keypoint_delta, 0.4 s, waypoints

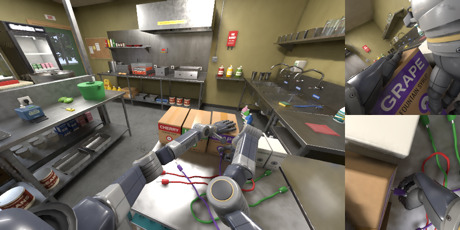R 288 527 487, -55 61 58, 49 79 -36, 10, tips 12 36 122, 27 63 125, 5 60 125, -10 43 55, -22 42 51. L 324 468 568, 44 86 27, -70 52 -49, 30, tips 55 -104 75, 27 -144 97, 5 -153 102, -18 -145 97, -40 -121 88. Base. Camera 591, 0 49 87, 100 0 0

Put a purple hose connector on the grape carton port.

R500502495504506498495491506t510540475i493475489m499476486r500500500l500500500 L501501503500499508505491511t505501499i500500500m500500500r500500500l500501500 B500501500
